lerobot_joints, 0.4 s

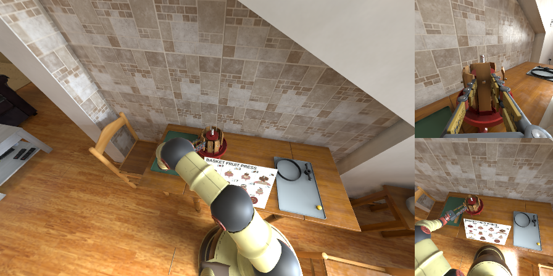R joints -51 54 22 79 -83 84 -25, 628 302 943, 72 -68 -15, -69 -73 -2, 35. Torso joints 265. Base. Camera 52 206 1748, 61 5 -79, 9 -100 0
{"j1.pos": -50.9, "j2.pos": 54.0, "j3.pos": 21.5, "j4.pos": 78.7, "j5.pos": -82.6, "j6.pos": 84.1, "j7.pos": -24.6, "grip.pos": 26, "t1.pos": 264.6, "forward.pos": 0.0, "left.pos": 0.0, "turn_left.pos": 0.0}

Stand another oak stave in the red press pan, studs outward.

{"j1.pos": -49.1, "j2.pos": 54.4, "j3.pos": 21.9, "j4.pos": 78.9, "j5.pos": -85.4, "j6.pos": 83.6, "j7.pos": -24.9, "grip.pos": 19, "t1.pos": 264.6, "forward.pos": 0.0, "left.pos": 0.0, "turn_left.pos": 0.0}
